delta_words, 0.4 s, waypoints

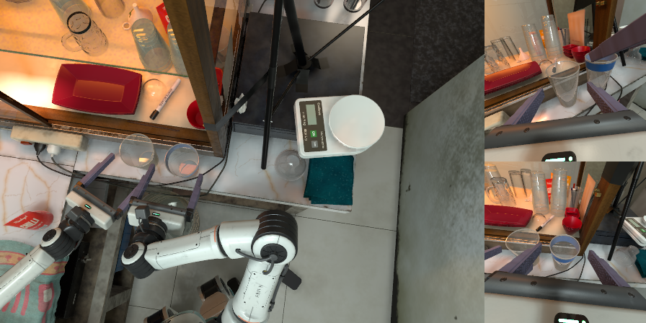R -176 966 166, 17 56 81, 98 0 -20, 119. L -323 1031 192, 50 37 78, 84 0 -54, 110. Camera 1136, 0 98 20, 100 0 0

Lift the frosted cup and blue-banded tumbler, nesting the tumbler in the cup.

R right 11 down 33 away 47 tipaway 0 close 18 L right 33 down 25 away 53 tipaway 0 close 19
